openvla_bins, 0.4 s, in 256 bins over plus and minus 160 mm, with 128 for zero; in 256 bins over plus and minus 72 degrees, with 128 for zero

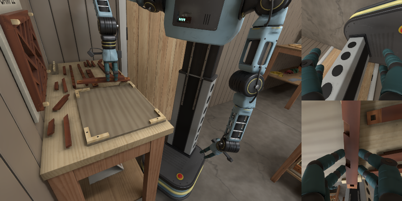R -189 -113 712, -5 87 49, -32 -48 82, 21, tips 19 -18 130, 19 18 131, -19 18 131, -19 -18 131. L 374 293 908, 0 37 93, -82 53 -21, 112, tips 19 66 131, 19 -66 131, -19 -66 131, -19 66 131. Base. Camera 1220, 6 -85 -52

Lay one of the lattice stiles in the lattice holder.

131 134 127 129 122 125 13 128 128 128 128 128 128 128 128 128 128 128 128 128 128 128 128 128 128 255 128 128 128 128 128 128 128 128 128 128 128 128 128 128 128
